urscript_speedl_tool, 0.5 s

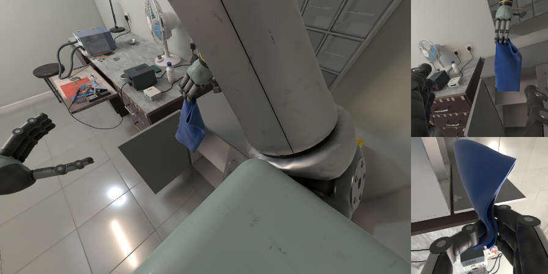R -54 339 485, -41 90 14, -68 -20 -70, 0, tips 0 2 141, 23 15 147, 0 19 149, -23 15 147. L -365 306 230, 55 8 83, 73 43 -53, 126, tips 0 76 145, 23 -74 147, 0 -74 147, -23 -74 147. Camera 1394, 0 78 63, 100 0 0

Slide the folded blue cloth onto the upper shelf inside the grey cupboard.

speedl(in_tool([0.043, 0.012, 0.014, 0.00, -0.02, 0.00]), a=5) # right
rq_move(255) # right
set_thumb([0.000, 0.000, 0.000]) # right
set_index([0.000, 0.000, 0.000]) # right
set_middle([0.000, 0.000, 0.000]) # right
set_ring([0.000, 0.000, 0.000]) # right
speedl(in_tool([0.000, 0.000, 0.000, 0.00, 0.00, 0.00]), a=5) # left
rq_move(0) # left
set_thumb([0.000, 0.000, 0.000]) # left
set_index([0.000, 0.000, 0.000]) # left
set_middle([0.000, 0.000, 0.000]) # left
set_ring([0.000, 0.000, 0.000]) # left
